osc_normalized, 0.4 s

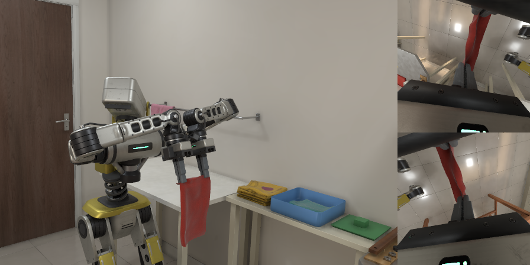R 430 -54 303, 34 0 -94, 94 -1 34, 2. L 432 53 302, 34 0 -94, -94 0 -34, 4. Base. Camera 1286 -823 649, -70 69 -16, 70 72 4

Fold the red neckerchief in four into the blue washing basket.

[0.000, 0.000, 0.000, 0.000, 0.000, 0.000, 0.94, 0.000, 0.000, 0.000, 0.000, 0.000, 0.000, 0.93, 0.633, 0.000, 0.000]
